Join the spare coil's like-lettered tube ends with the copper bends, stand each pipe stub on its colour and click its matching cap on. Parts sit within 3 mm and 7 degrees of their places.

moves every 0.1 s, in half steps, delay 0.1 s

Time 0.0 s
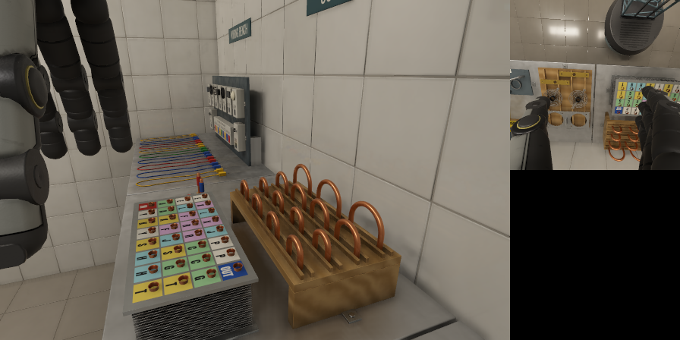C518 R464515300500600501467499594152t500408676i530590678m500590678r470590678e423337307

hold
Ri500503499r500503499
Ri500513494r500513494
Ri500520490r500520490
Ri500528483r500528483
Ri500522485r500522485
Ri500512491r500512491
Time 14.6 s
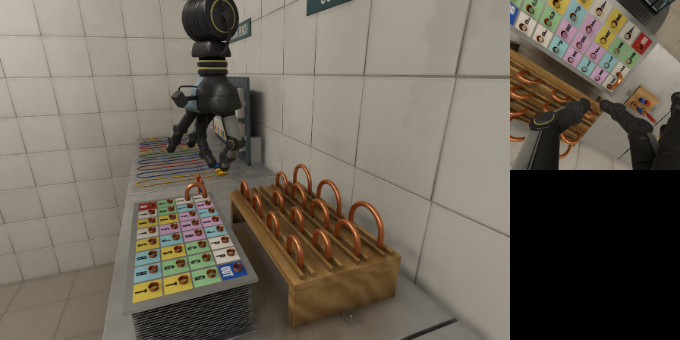C518 R477546402498600501420498559015t500480676i530625657m500518678r470625657e453365381

R538506492500464498500
R538508494500462498500
R538508494500462498500
R538508494500464498500
R540508491500464498500
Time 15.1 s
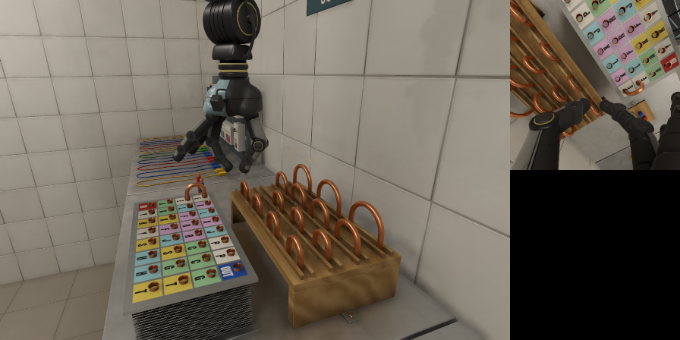C518 R487548401498600501404498528015t500480676i530625657m500518678r470625657e456371371

R540508493500462498500
R536508494500462500500
R538508494500462500500
R538508494500464498500
R542512493500464498500
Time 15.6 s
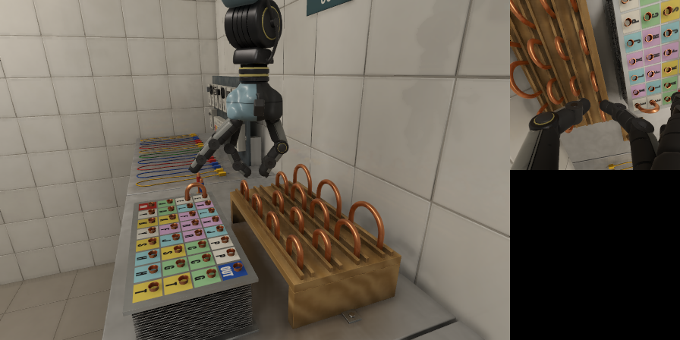C518 R498550399499600500400499492015t500480676i530625657m500518678r470625657e460378361

R550514491500466498500
R544518493500474498500
R530522494500486500500
R514518499
R504508500
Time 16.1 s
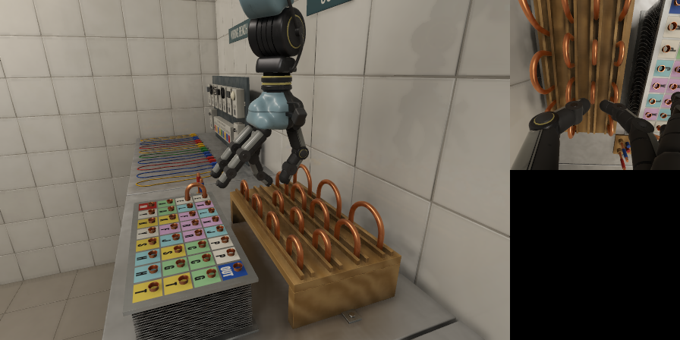C518 R508554397499600500406499466015t500480676i530625657m500518678r470625657e462388354

hold
hold
hold
R500512502
R500524502
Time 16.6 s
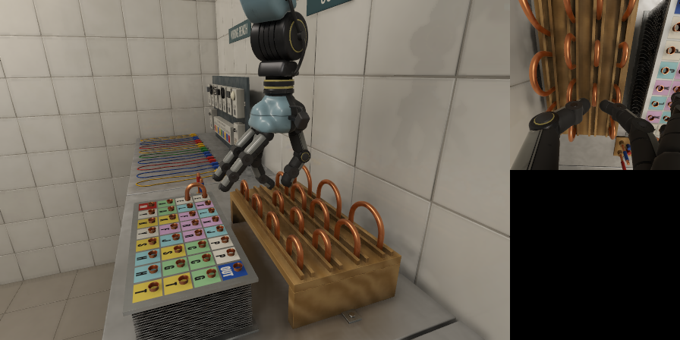C518 R509555397499600500406499466015t500480676i530625657m500518678r470625657e462389354

R500528500
R502524500
R500518500
R500510500
R500504500
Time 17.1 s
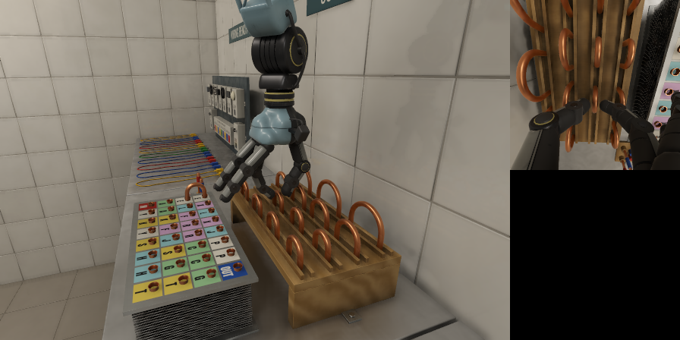C518 R509562397499600500406499466015t500480676i530625657m500518678r470625657e464394355

hold
Rt500502500m500499500
Rt500505500m500496500
hold
Rt500505500m500496500
Rt500505500m500496500
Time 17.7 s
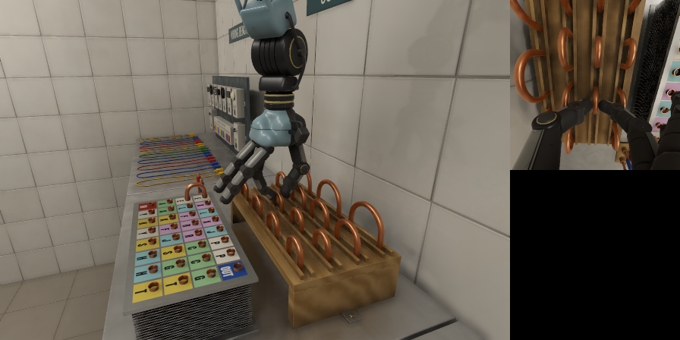C518 R509562397500600500406499466008t500483676i530625657m500515678r470625657e464395355

Rt500501500m500499500
R500496500t500501499i500497503m500497499r500497503
R498480500i500495505r500495505
R494460500t500503499i500494505m500495498r500494505
R478440499m500496499
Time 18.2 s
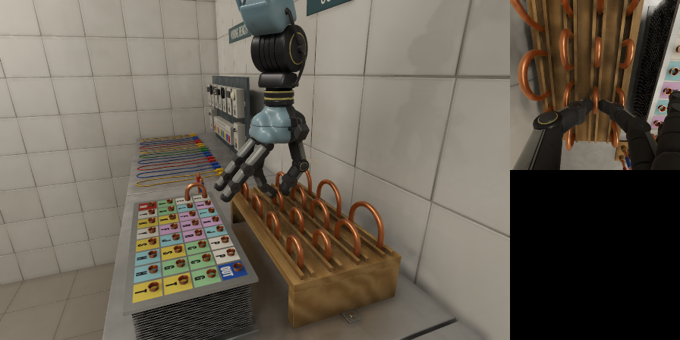C518 R509559397500600500406500466007t500484676i530622660m500515678r470622660e463393355

R456434499
R430442497500500500500i500497502r500497502
R408460496e476420532
R398476499
R396486499
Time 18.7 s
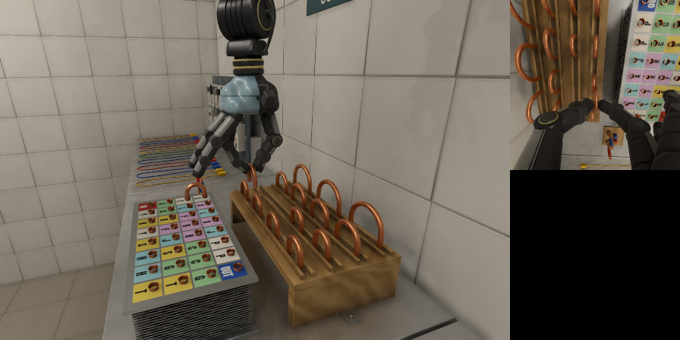C518 R492545396501600500406501467006t500485676i530616664m500515678r470616664e458373358

R394496497
R394502497500500500500
R406506498
R420506501
R428510499
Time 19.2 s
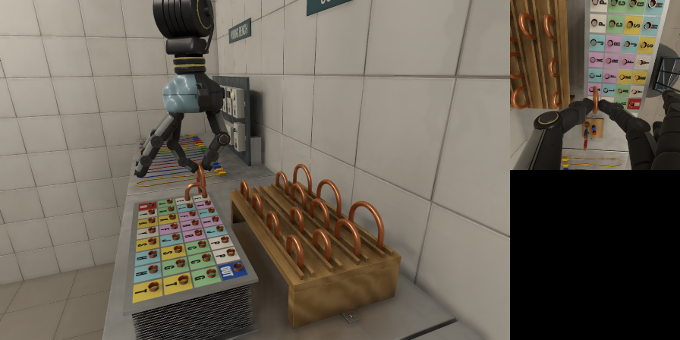C518 R465545396501600501406501467006t500485676i530616664m500515678r470616664e451361382

R430520497500498502500e476516598
R432530498e478532596
R454536499498500502500
R480534499
R496522498
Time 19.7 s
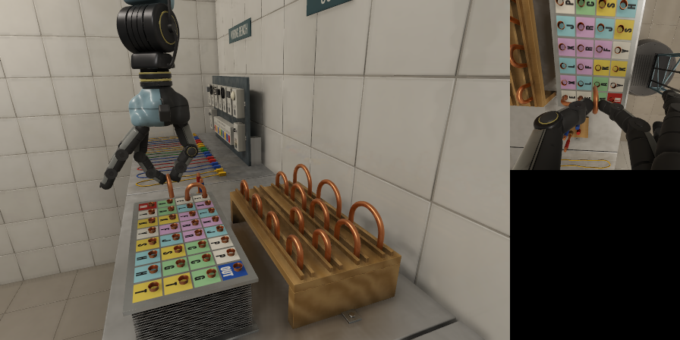C518 R450552395500600500406500466006t500485676i530616664m500515678r470616664e445366407

R500508498
hold
hold
R500508500498500506500
R500514500497502510500
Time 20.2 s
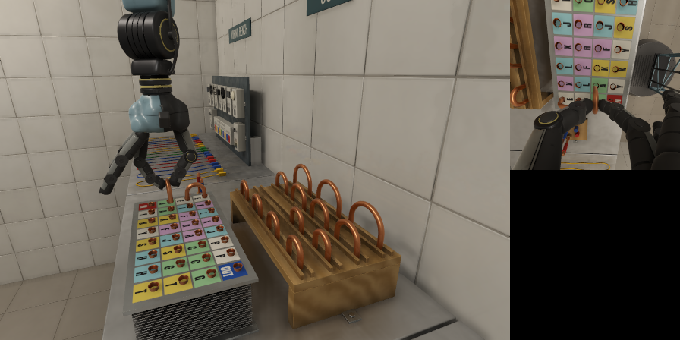C518 R449554395499600500406499466006t500485676i530616664m500515678r470616664e445369409

R504512498
R502508500
R498510504
R500512502
R502514498
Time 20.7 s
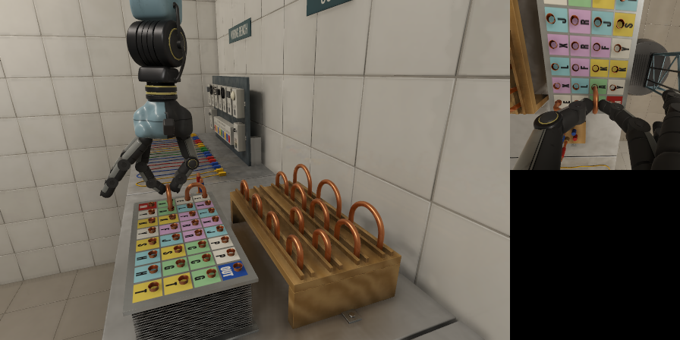C518 R449557395495600498406495467006t500485676i530616664m500515678r470616664e450372401

R500512498
R498508500
hold
hold
hold
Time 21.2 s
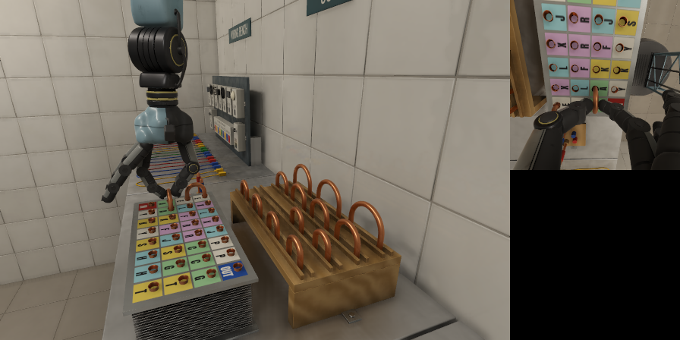C518 R449560395495600499406495467006t500485676i530616664m500515678r470616664e450375402

hold
Rt500501500
Rm500499500
Rt500499500m500501500
hold
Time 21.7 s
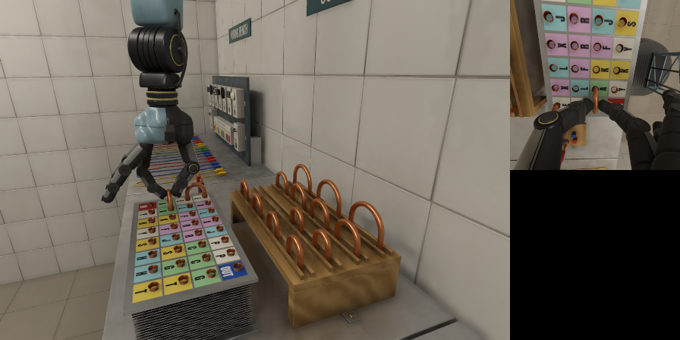C518 R450560395495600499406495467007t500485676i530616664m500515679r470616664e450375402

Rt500499500m500501500
Rt500499500m500501500
Rt500497500m500503500
Rt500496500m500504500
Ri500504497m500502500r500504497
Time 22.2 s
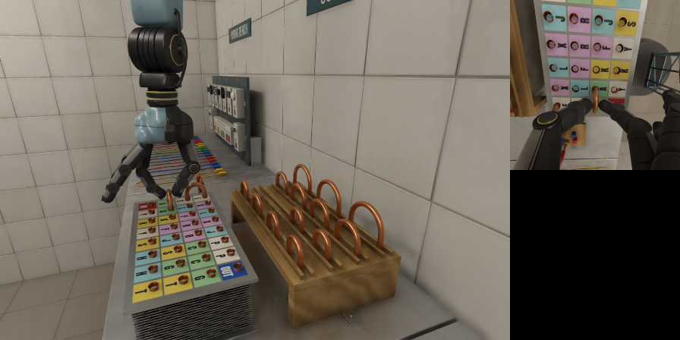C518 R450560395495600499406495467013t500482676i530616664m500518679r470616664e450374402

Ri500506495r500506495
R500498500i500507494r500507494
R500480500i500505496r500505496
R502462500i500504497r500504497
R510452503
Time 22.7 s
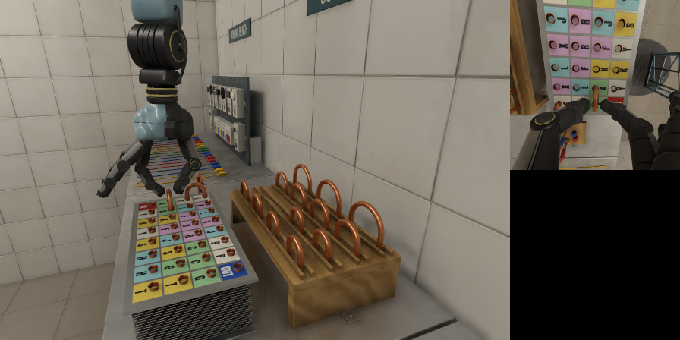C518 R450557395495600499406495467016t500480676i530623658m500519679r470623658e450373402

R525454512
R552468523498500502500
R576486533498500504500e531504388
R591498538500500504500e535532394
R595508542500500504500m500500499e533548420
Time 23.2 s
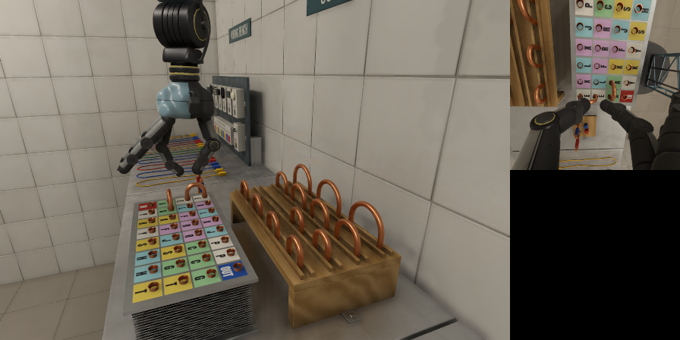C518 R462548401494600497406493467016t500480676i530625657m500519679r470625657e453365383

R595514544498500504500e529558446
R591516544500500504500e524560470
R581516537500500502500e519554483
R566516530500500500500e516550493
R541520519e510538501
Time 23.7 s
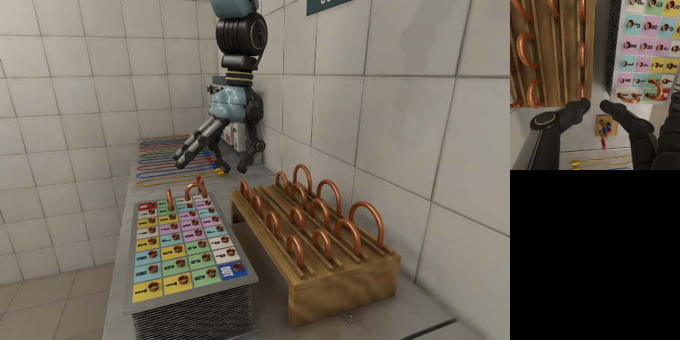C518 R486552412490599496406489467016t500480676i530625657m500519678r470625657e460380369

R519520511e506526506
R504514502e502512506
Re500502504
hold
hold
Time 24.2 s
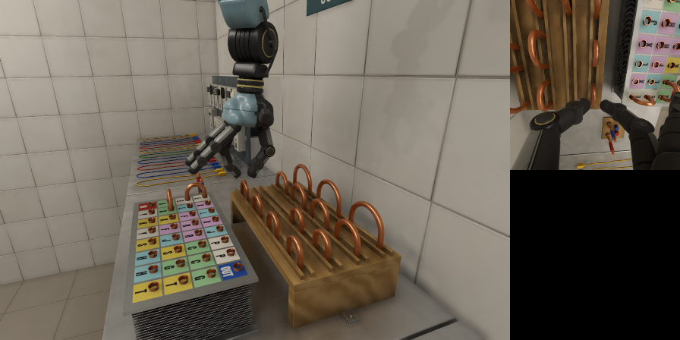C518 R490555414490599496406490467016t500480676i530625657m500519678r470625657e462386369

R500512500500498500500
R500524500
R500528500
R500524500
R500516502
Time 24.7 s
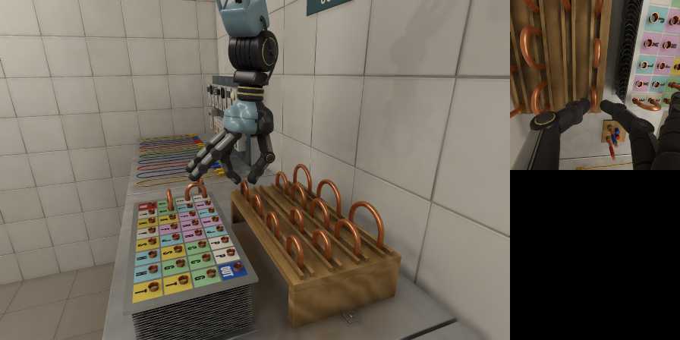C518 R490560414490599496407489466016t500480676i530625657m500519678r470625657e462390370

R498512502
hold
hold
hold
Rt500505499m500497500
Rt500506499m500496500
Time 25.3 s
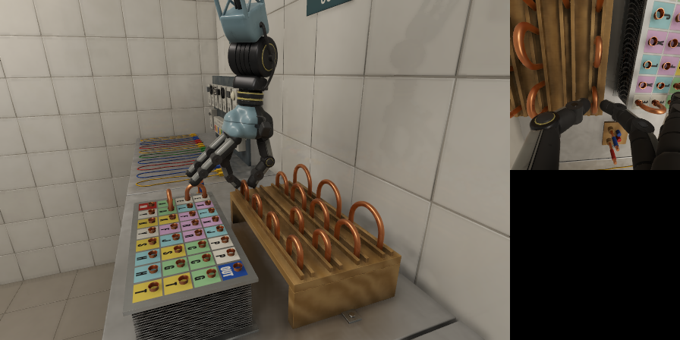C518 R490562414490599496407490466016t500480676i530625657m500519678r470625657e463392371

hold
Rt500505500m500496500
Rt500504500m500496500
Rt500501500i500498501m500497499r500498501
R500490498t500500499i500496503r500496503
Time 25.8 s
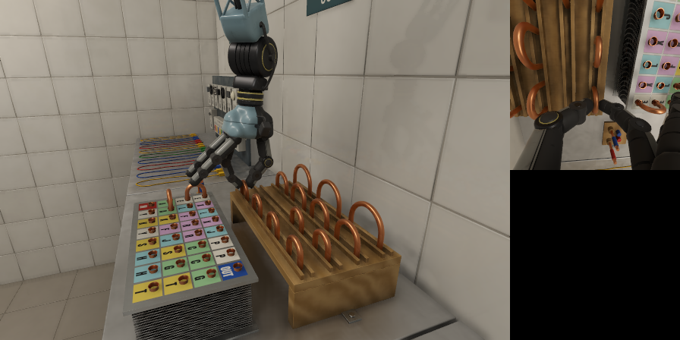C518 R490562414490599496407490466006t500486676i530625657m500515678r470625657e463392371

R500472496i500495505r500495505
R495460482500504500500i500495504m500498499r500495504
R489460461500514500500t500503499i500495504m500497499r500495504
R484470441500524500500
R482480435500530502500
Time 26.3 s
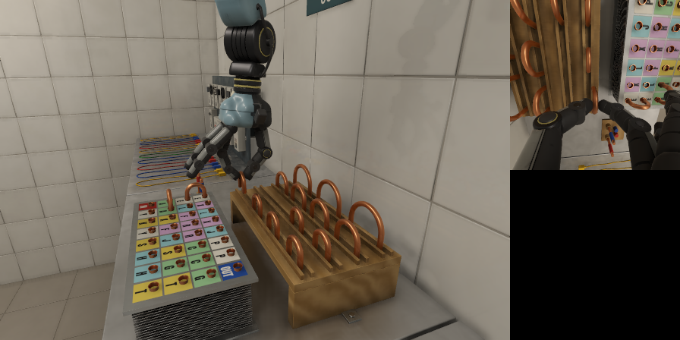C518 R488554408490599497404490473006t500485676i530617663m500515678r470617663e461385367

R482488437500534502500
R482492437500536500500
R482494439500536500500
R482494439500536502500t500502500i500499501r500499501
R482496439500538502500
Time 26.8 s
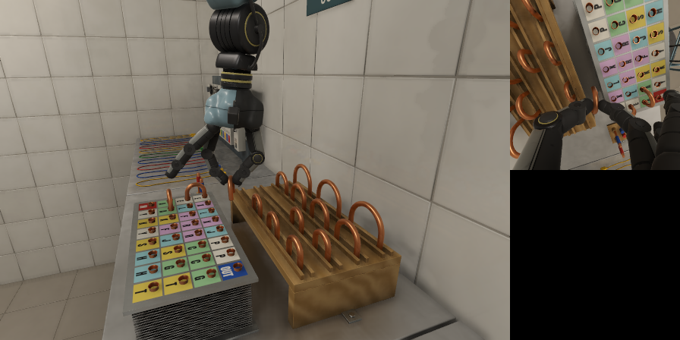C518 R484551392490599500401490505006t500485675i530617663m500515678r470617663e459377358

R484498437500538500500
R482498441500538500500
R482498439500538500500
R482498439500536500500
R484498439500536500500
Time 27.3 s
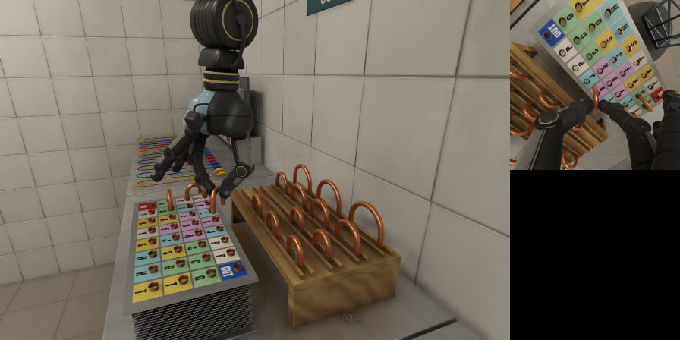C518 R479551375490599504409490539006t500485676i530616664m500515678r470616664e457373348

R482500439500536500500
R482500441500538500500
R482500439500538500500
R482500439500538500500
R480500439500536500500
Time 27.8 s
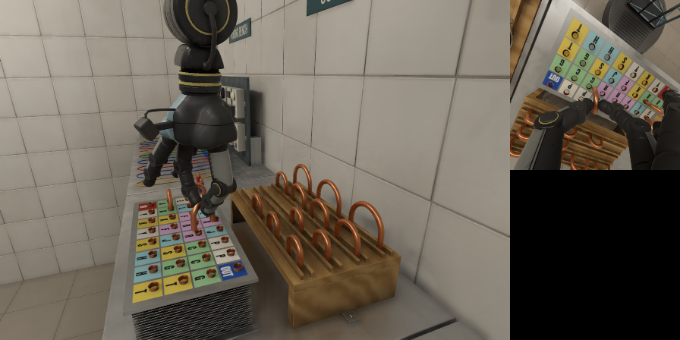C518 R475551359493599507428490569006t500485676i530616664m500515678r470616664e455370338

R480500439500536502500
R482500439500536500500
R482500439500536500500
R482500435500534500500
R480502431500528500500
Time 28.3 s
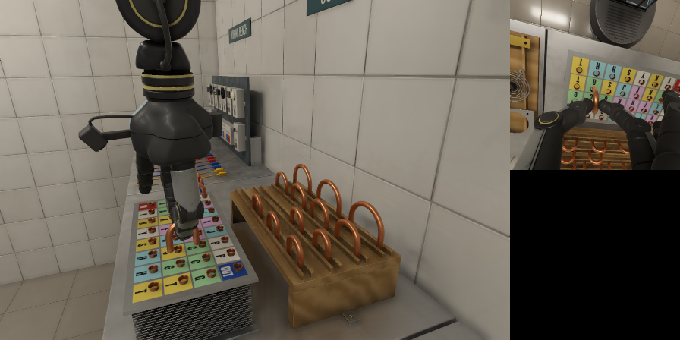C518 R470551343495599509455489589006t500485676i530616664m500515678r470616664e452369326

R482508439500520500500
R488514463500510500500
R495514484
hold
R500502500
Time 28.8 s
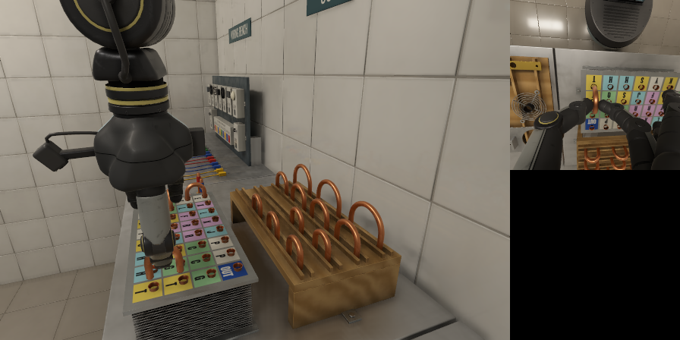C518 R467554332496599510467489594006t500485676i530616664m500515678r470616664e449371315

hold
hold
R502506504498500498500
R502512506494500498500
R500514506
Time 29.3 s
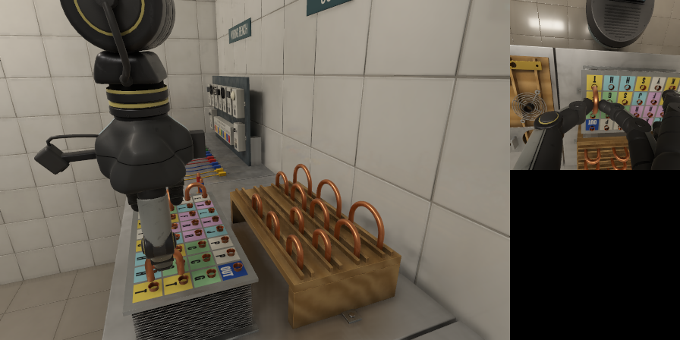C518 R467555332497600509467491594006t500485676i530616664m500515678r470616664e449371317

R502510502
R500512498
R500514498
R498514502
R498512502
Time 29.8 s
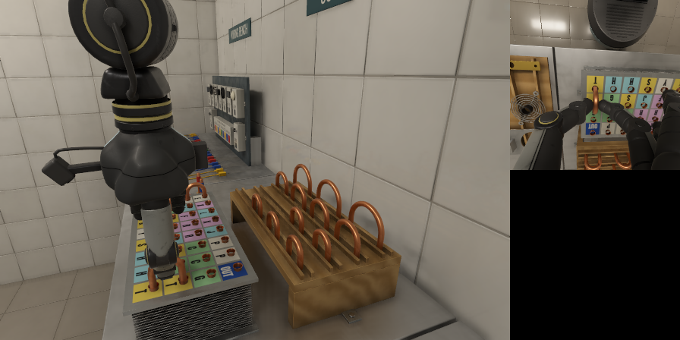C518 R467559332497600507467492594006t500485676i530616664m500515678r470616664e452375321

hold
R500502498
hold
hold
R500500502
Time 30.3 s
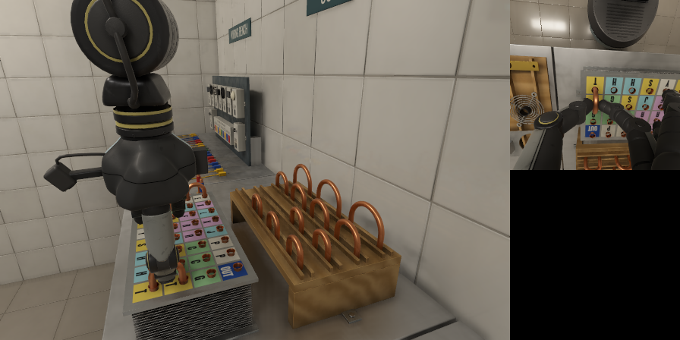C518 R467560332497600507467492594006t500485676i530616664m500515678r470616664e453376321

hold
R500500500m500498500
Rt500501500m500499500
Rt500499500m500500499
Rm500501500
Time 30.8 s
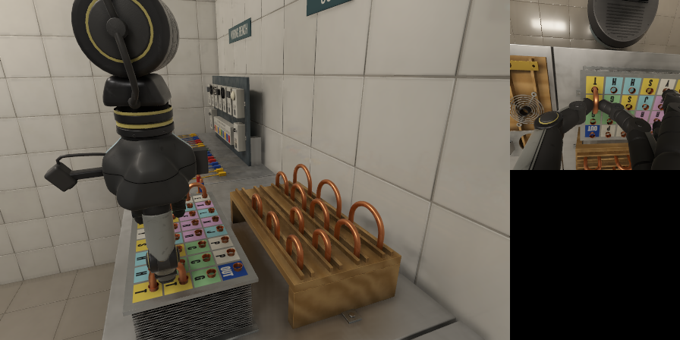C518 R467560332497600507467492594007t500485676i530616664m500515678r470616664e453376321

Rt500498500
Rm500501500
Rt500497500m500503500
Rt500495500i500503498r500503498
Ri500506495m500502500r500506495
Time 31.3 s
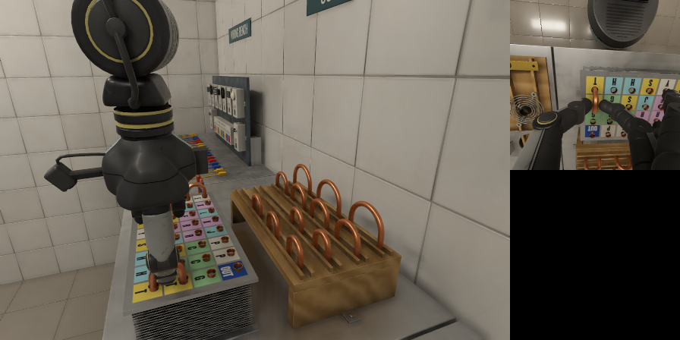C518 R467560332497600507467492594012t500482676i530616664m500518678r470616664e453376321

Rt500497500i500506495r500506495
R500498500i500505495r500505495
R502484502i500504497r500504497
R508472503500498498500
R525472510500490498500
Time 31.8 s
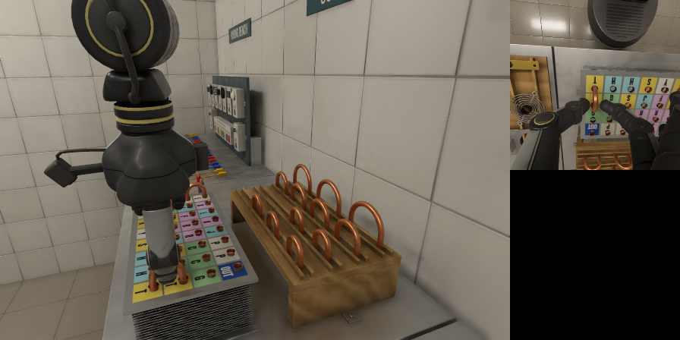C518 R467558333497600507467492594016t500479676i530624657m500519678r470624657e452375321

R539480518500480500500
R547488519498472500500e505496520
R547492517498468500500e507502522
R543494517498464500500
R541496515498464498500
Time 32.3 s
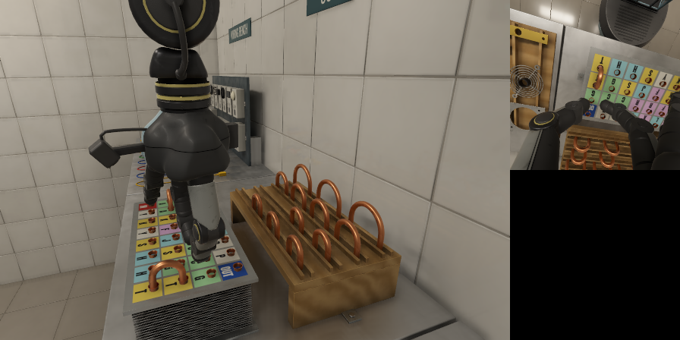C518 R478553337496600506446493584016t500479676i530624657m500519678r470624657e452372324

R539498516498464498500
R539498516498464498500
R541498517498464498500
R539498518500464498500
R539498516500464500500
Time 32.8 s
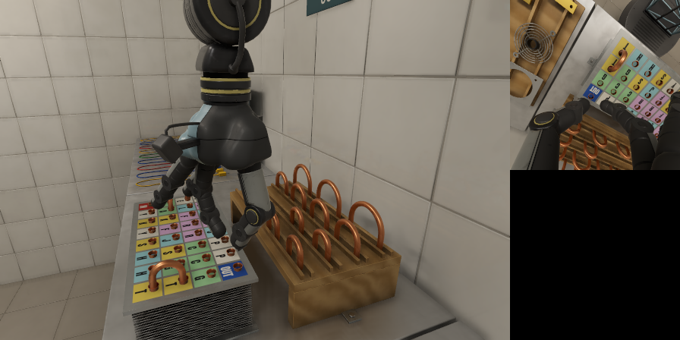C518 R489553341496600503421495561016t500479676i530624657m500519678r470624657e454374326

R541498513498464498500
R541500515498464498500
R539500518500464498500
R539500516500464498500
R539500516500464498500
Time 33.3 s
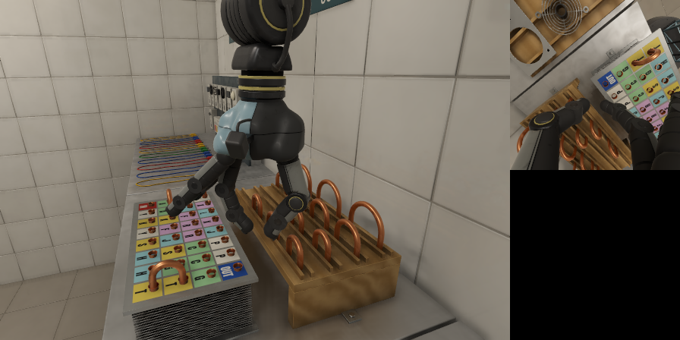C518 R500553345496600501405496530016t500479676i530624657m500519678r470624657e455379325

R541500517500464498500
R539500518500466498500
R539498516500464496500
R539498516500464496500
R539500516500464498500
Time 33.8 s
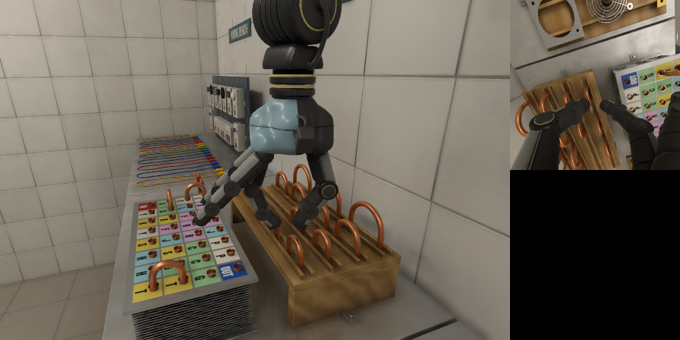C518 R511552350498600500400498496016t500479676i530624657m500519678r470624657e456384323

R541502517500466498500
R547502517500468498500
R551504521500472498500
R539510516500484498500
R521518509500494498500e504530496
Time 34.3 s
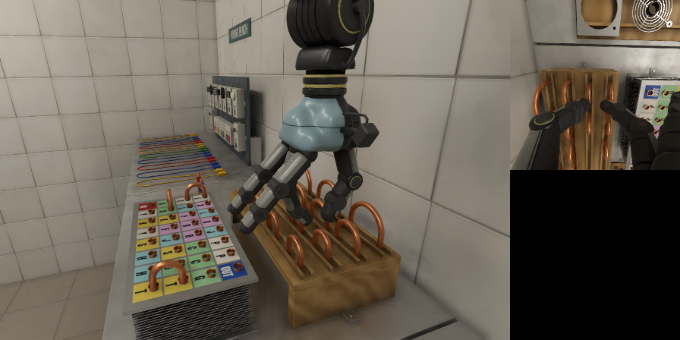C518 R523553355499600500405499468016t500479676i530624657m500519678r470624657e458392323

R506512504e501520492
R502504500e500506496
Re500498500
hold
R500502500
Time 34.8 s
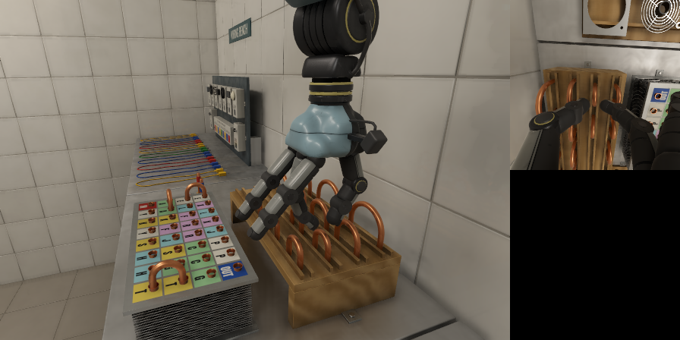C518 R524555355500600500406500467016t500479676i530624657m500519678r470624657e458397322

R500512498
R502522500
R502526502
R500524500
R500516498
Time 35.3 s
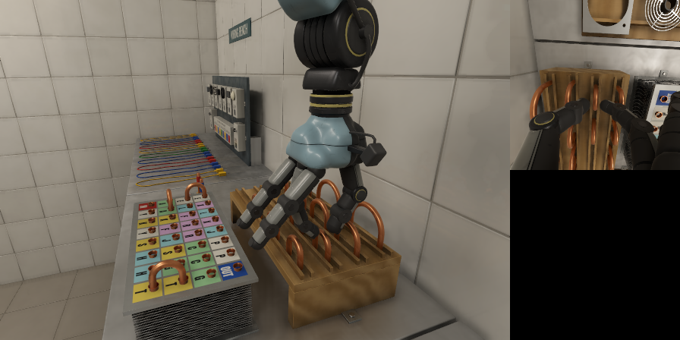C518 R525560355500600500406500467016t500479676i530624657m500519678r470624657e459400323

R500510500
hold
R498502500
Rt500503500m500498500
Rt500506500m500495500
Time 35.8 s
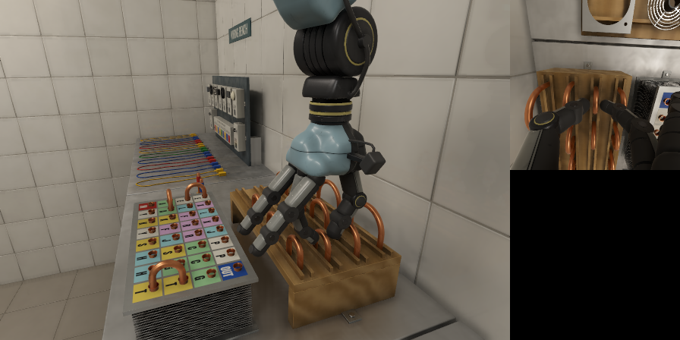C518 R525562355500600500406500467016t500479676i530624657m500519678r470624657e459402323

Rm500495500
Rt500506500m500495500
Rt500506500m500495500
Rt500503499m500497499
R500498500i500498502m500496498r500498502
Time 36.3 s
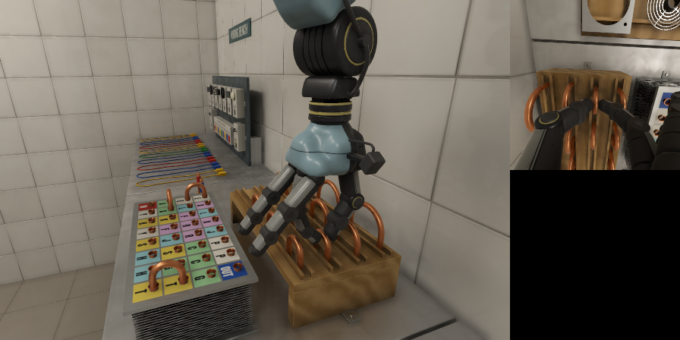C518 R525562355500600500406500467006t500485677i530624657m500515679r470624657e459402323

R500480500i500497503r500497503
R496458500i500496503r500496503
R480440499
R458436497i500498502m500497499r500498502
R431450494500500502500i500496503r500496503
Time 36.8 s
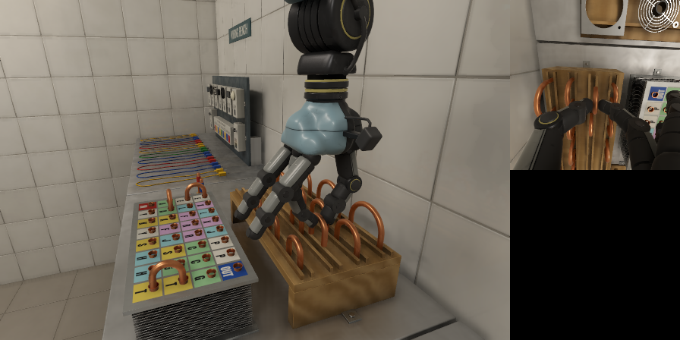C518 R522553355500600500406500467006t500485676i530620661m500514678r470620661e458395322

R410470496
R395490495i500498502r500498502
R393504493i500499501r500499501
R391512493
R395514495i500501499r500501499
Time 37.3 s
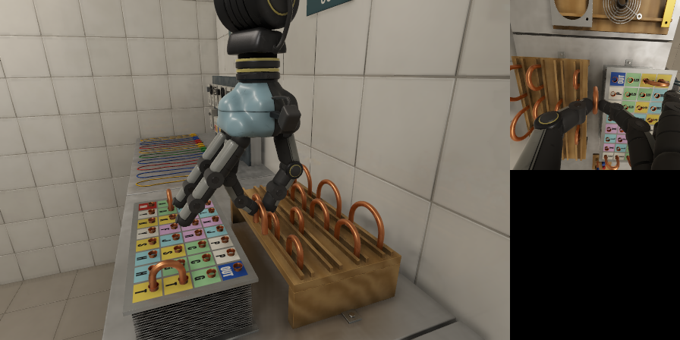C518 R496548353500600500406500467006t500485676i530617664m500514678r470617664e454376323

R407514494500498504500
R424516497
R452518497
R476520498
R490514499
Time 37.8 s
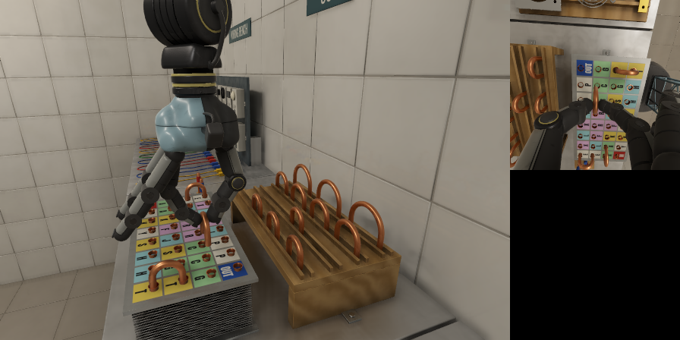C518 R477552352499600500406499466006t500485676i530616665m500514678r470616665e454370334

hold
R500500500
hold
hold
hold
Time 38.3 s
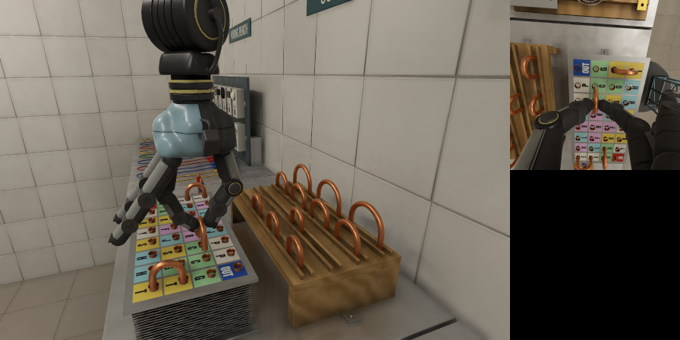C518 R476554352498600500406498466006t500485676i530616665m500514678r470616665e455372335

R500506502500502500500
R502512502
R502516502
R500516500
R498516500
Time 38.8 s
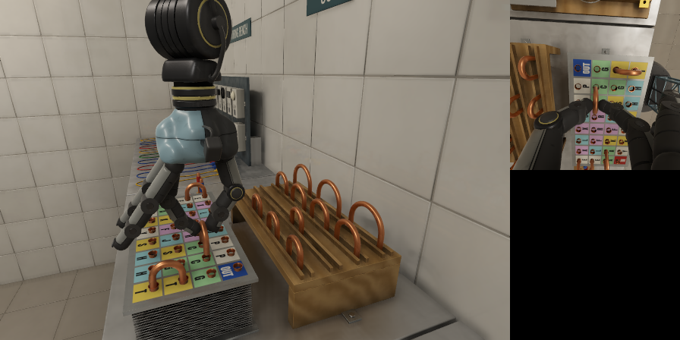C518 R476556352498600500406498467006t500485676i530616665m500514678r470616665e456374335

R500514500
R500512500
R500512500
R500508500
R500504500
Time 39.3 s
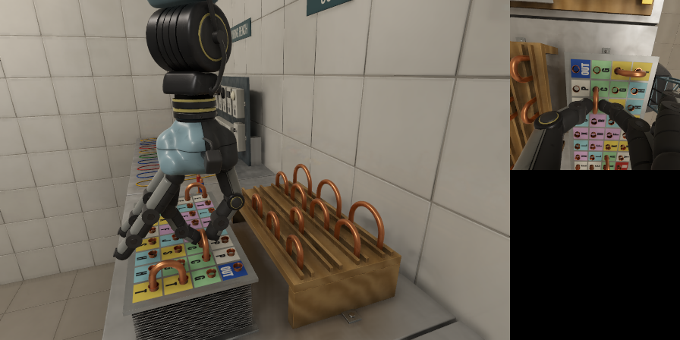C518 R476560352498600500406498467006t500485676i530616665m500514678r470616665e457377337

hold
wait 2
Rt500501499i500502498m500498499r500502498
Rt500499500i500501500m500499500r500501500
Rm500501500
Rt500499500i500501499r500501499
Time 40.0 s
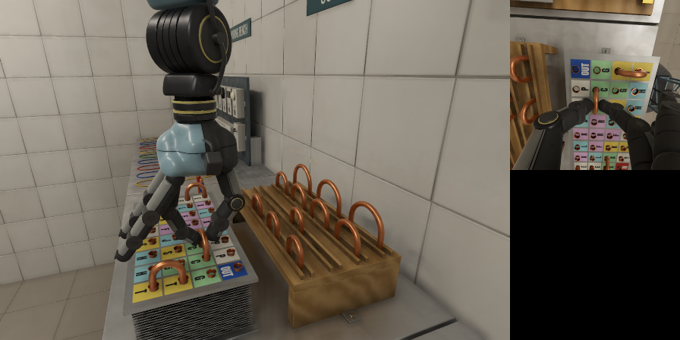C518 R476560352498600500406498467007t500484676i530615665m500515678r470615665e458377337

Rt500499500i500500501m500502500r500500501
Rt500498500i500498502m500502500r500498502
Rt500496500i500499500m500504500r500499500
Rt500495500i500505496m500503500r500505496
Rt500497500
